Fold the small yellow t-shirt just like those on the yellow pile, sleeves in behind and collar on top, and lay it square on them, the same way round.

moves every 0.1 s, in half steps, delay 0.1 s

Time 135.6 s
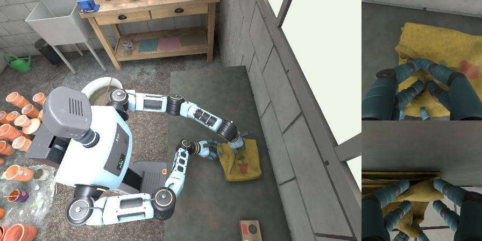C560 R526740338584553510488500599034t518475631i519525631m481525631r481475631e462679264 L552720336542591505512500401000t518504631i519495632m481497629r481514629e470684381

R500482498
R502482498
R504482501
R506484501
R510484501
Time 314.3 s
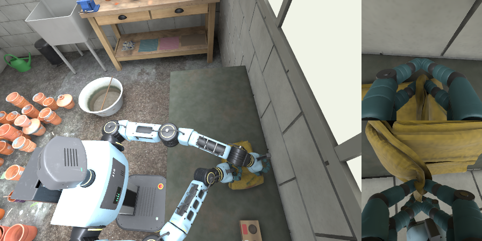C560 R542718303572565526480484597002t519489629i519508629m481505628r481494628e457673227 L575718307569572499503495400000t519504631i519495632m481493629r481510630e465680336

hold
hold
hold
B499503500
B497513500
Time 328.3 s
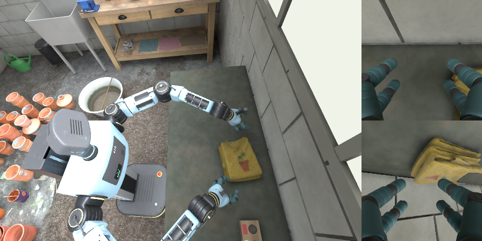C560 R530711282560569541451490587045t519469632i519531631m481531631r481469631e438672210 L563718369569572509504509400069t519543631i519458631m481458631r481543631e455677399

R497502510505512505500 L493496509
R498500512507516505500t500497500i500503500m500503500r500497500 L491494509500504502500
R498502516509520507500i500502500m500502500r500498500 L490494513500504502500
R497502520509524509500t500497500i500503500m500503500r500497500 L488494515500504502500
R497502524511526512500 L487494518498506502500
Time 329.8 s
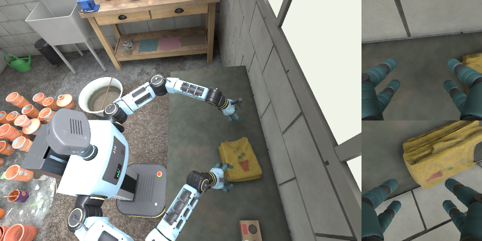C560 R530714297561576522514462591068t519458632i519542631m481542631r481458631e447669226 L556714380565576498490506401069t519543631i519458631m481458631r481543631e448676411

R498504528516536514500t500497500i500504500m500504500r500496500 L483490522499506504500
R498504528514536514500 L483490522499508504500
R498504528514536514500t500497500i500504500m500504500r500496500 L483492522497508504500
R498504528515536512500 L483490522497508504500
R498502528517536512500t500496500i500504500m500504500r500496500 L483490522497506504500
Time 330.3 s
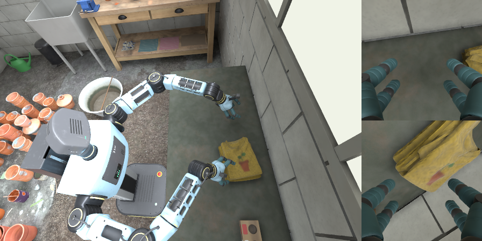C560 R530716303558580515542455579077t519454632i519546631m481546631r481454631e451669235 L552712385563578494485505401069t519543631i519458631m481458631r481543631e445676415

R499502526517536512500 L483490522499506504500
R499504526516534514500t500496500i500504500m500504500r500496500 L485490522499506504500
R497504526516534514500 L485490522499508504500
R498504528516534514500t500496500i500504500m500504500r500496500 L485490522499508504500
R498504528517536512500e507502553 L483492520499508504500
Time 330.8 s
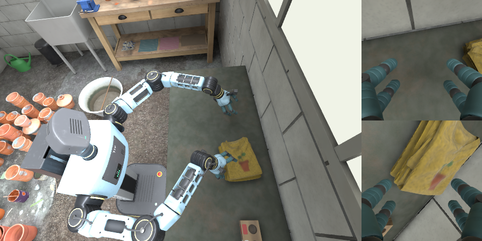C560 R530717309552585510566452558086t519449632i519551631m481551631r481449631e453670245 L549711391560579490480503402069t519543631i519458631m481458631r481543631e443676418

R498504528514536514500t500496500i500504500m500504500r500496500 L483490520499508504500
R499502526515534512500 L483490520497506504500
R497502524515532512500t500497500i500504500m500504500r500496500 L485490520497506504500
R497502522513530510500 L485492518499506504500
R498502518513528510500i500503500m500503500r500497500 L488492517500506502500
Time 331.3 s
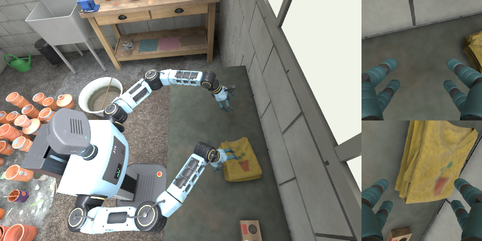C560 R530718315546589507582455534095t519444632i519555631m481555631r481445631e453671255 L546709395557581486475501403069t519543631i519458631m481458631r481543631e440676420

R498502516511524510500 L488492513500504502500
R498502514509520507500t500499500 L488494511500504502500
R498502512507516505500 L491494509
R497502508505512505500 L493496507500502502500
R497500504504508503500 L494496503
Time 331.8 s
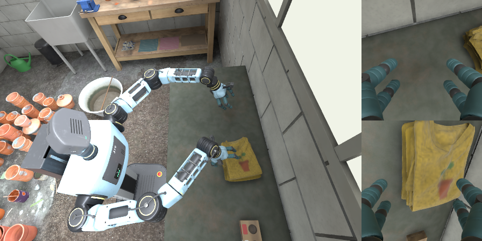C560 R531718319541591506589458517099t519443632i519558631m481558631r481442631e453672262 L544708398555582484472501404069t519543631i519458631m481458631r481543631e439676421

R498500502502506502500 L496496501
R498498500
hold
hold
Rt500499500r500501500 L496498497
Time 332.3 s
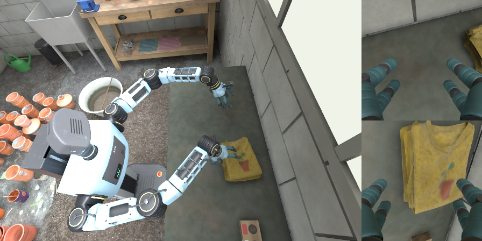C560 R531719319540591506591460513099t519442632i519558631m481558631r481443631e453673263 L544708399555582484471500404069t519543631i519458631m481458631r481543631e439676421

R498500498500500498500t500504500i500493501m500493501r500508501
R498502498503500496500t500502500i500498500m500498500r500502500
R500504498503500494500t500507501i500488502m500488502r500512502
R502506498501500492500t500503499i500498499m500498499r500501499
R504506499501500492500t500506501i500491501m500491501r500510501
R504508499501500490500t500516500i500476499m500476499r500525499
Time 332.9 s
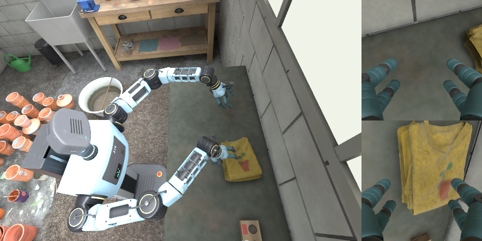C560 R532720319544590506589456512085t519448632i519550632m481550632r481450632e453673262 L544708399555582484471500404069t519543631i519458631m481458631r481543631e439676421

R504508499501500490500t500503499i500498499m500498499r500503499
R504508497501500490500t500501499i500500499m500500499r500499499
R504508497501500490500t500502499i500499499m500499499r500500499
R504508499501500490500t500503500i500501499m500501499r500498499
R504508499501500490500t500504499i500497499m500497499r500503499
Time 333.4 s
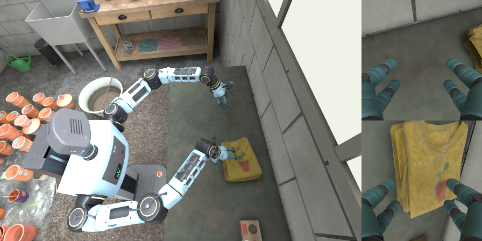C560 R533722319550586507585449512067t519457631i519540632m481541632r481460631e453674259 L544708399555582484471500404069t519543631i519458631m481458631r481543631e439676421

R506508499501500490500t500501500
R506508497503500490500t500506499i500490499m500490499r500510499
R506508499503500490500t500505500i500495500m500495500r500504500
R504508499501500490500t500505500i500495500m500495500r500505500
R502508498501500490500t500504500i500495500m500495500r500505500e500496498
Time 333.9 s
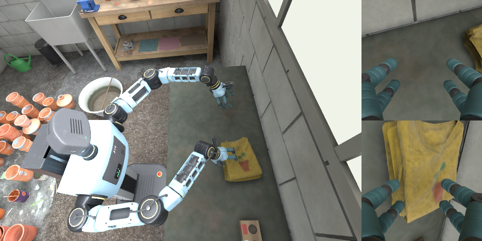C560 R535724320556582508582443511056t519463631i519535631m481535631r481465631e454675257 L544708399555582484471500404069t519543631i519458631m481458631r481543631e439676421

R502506498501500492500t500509499i500487498m500487498r500514498e500498500
R500502498t500503500i500499500m500499500r500501500
R500502498501500496500
R501502496r500494501
R498506498
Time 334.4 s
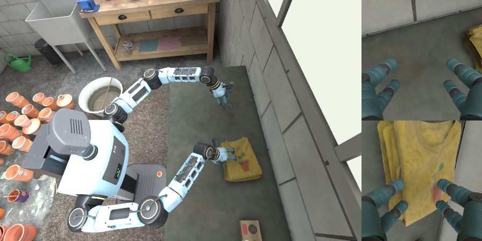C560 R536725320560580508579440511048t519467631i519532631m481532631r481469631e454675257 L544708399555582484471500404069t519543631i519458631m481458631r481543631e439676421

R498512498
R498516498
R498520498
R498520498
R498520498
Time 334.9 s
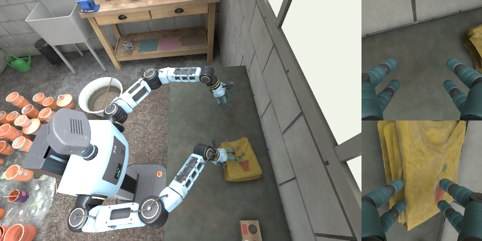C560 R537728320560580508579440511050t519467631i519533631m481533631r481467631e454677257 L544708399555582484471500404069t519543631i519458631m481458631r481543631e439676421

R498518498
R498516498
R498512498
hold
hold
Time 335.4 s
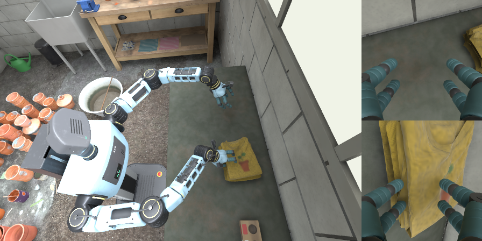C560 R537732319560580508579440511050t519467631i519533631m481533631r481467631e454678257 L544708399555582484471500404069t519543631i519458631m481458631r481543631e439676421

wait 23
R498500500
hold
R500502500
R502502498
R506502499
R506502499
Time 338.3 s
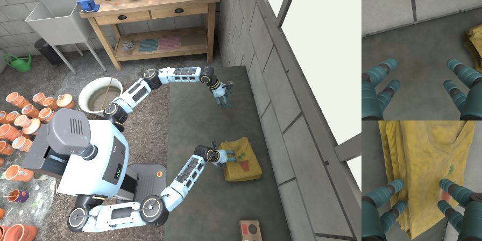C560 R537732320560580508579440511050t519467631i519533631m481533631r481467631e454679258 L544708399555582484471500404069t519543631i519458631m481458631r481543631e439676421

R508500499
R508500499
R508500499
R508500499
R508500499
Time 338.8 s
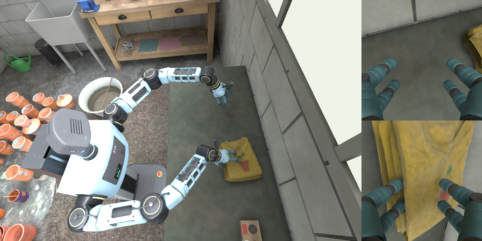C560 R539733320559580508579440511050t519467631i519533631m481533631r481467631e454680260 L544708399555582484471500404069t519543631i519458631m481458631r481543631e439676421

R508500499
R506500499
R504498499r500499501
hold
hold
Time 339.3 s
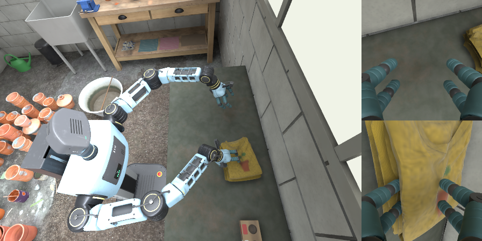C560 R541733320559580508579440511050t519467631i519533631m481533631r481467631e453681262 L544708399555582484471500404069t519543631i519458631m481458631r481543631e439676421

hold
Rr500499500
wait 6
R500500498
R502500498
R504500501
R504500501
R506500501
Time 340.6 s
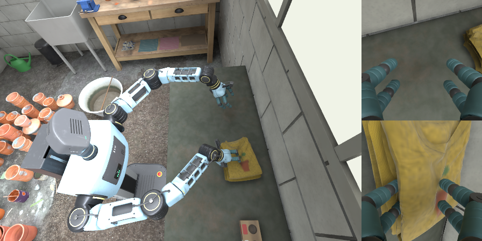C560 R542732320559580508579440511050t519467631i519533631m481533631r481467631e453681264 L544708399555582484471500404069t519543631i519458631m481458631r481543631e439676421

R506500499
R504500499
R502500498
hold
R500500498
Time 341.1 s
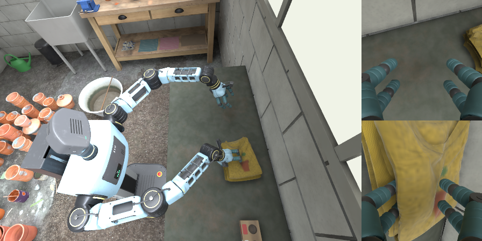C560 R543732321559580508579440511050t519467631i519533631m481533631r481467631e453682266 L544708399555582484471500404069t519543631i519458631m481458631r481543631e439676421

hold
Rt500500501r500500499
Rr500500499
Rr500501500
Rr500500501
hold
R498496498t500500499
R498494498
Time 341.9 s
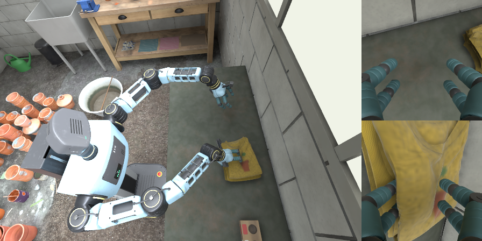C560 R544732321560580508579440511050t519467632i519533631m481533631r481467631e453682266 L544708399555582484471500404069t519543631i519458631m481458631r481543631e439676421

R496492497
R496492497
R494490497
hold
R494494497
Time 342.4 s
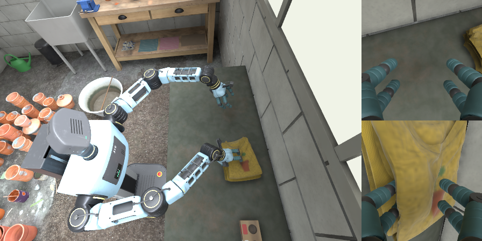C560 R544731321560580508579440511050t519467631i519533631m481533631r481467631e453681265 L544708399555582484471500404069t519543631i519458631m481458631r481543631e439676421

R492496497
R486498496
R480498495
R476498495
R473496494
